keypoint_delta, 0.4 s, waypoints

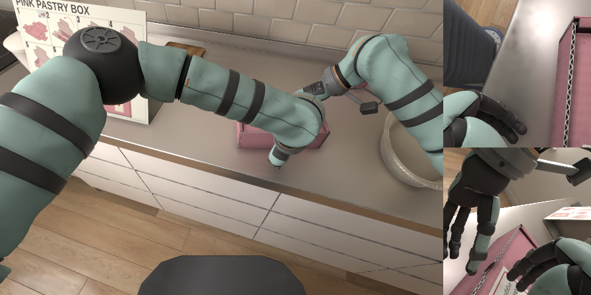R 184 390 358, 0 99 10, -100 0 4, 33, tips 14 17 105, 19 63 106, 3 62 105. L 164 437 301, 49 62 62, 38 -79 49, 35, tips 15 -14 105, 18 -61 105, 4 -62 105. Base. Head 0 49. Camera 488, 0 82 57, 100 0 0

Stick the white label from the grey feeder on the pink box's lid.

R567456508506500500496500500t499497500i499502499m500503500 L426444480502497503499504498t497501500i500497500m500497500 B500500500
